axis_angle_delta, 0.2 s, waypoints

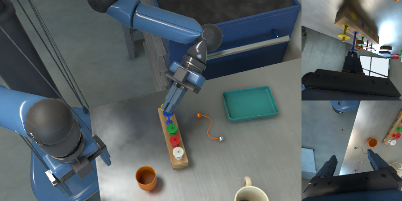R 569 -58 1070, 0 0 -100, 0 100 0, 94. L 508 229 963, 15 -85 -51, 98 18 0, 5. Base. Camera 914 -74 1728, -49 30 -82, 64 76 -10

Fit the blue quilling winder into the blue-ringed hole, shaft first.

right position: 0.0 0.0 0.0
left position: 0.0 0.0 -0.5; rotation: 0.92 0.38 -0.07 0.1; gripper: 0.0
base: 0.0 0.0 0.0
